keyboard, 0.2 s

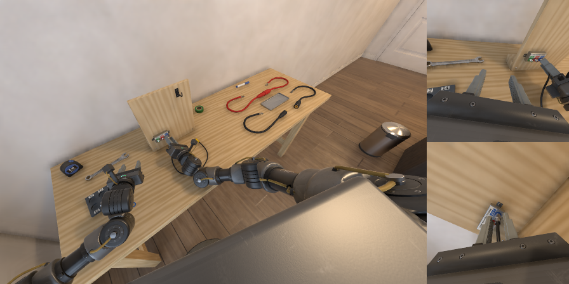R -230 599 514, -63 0 78, 54 72 44, 23. L -354 566 333, -29 42 86, 95 0 32, 50. Base. Camera 1534, 0 77 64, 100 0 0

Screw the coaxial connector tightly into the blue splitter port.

R> w1 i15 l19 z5
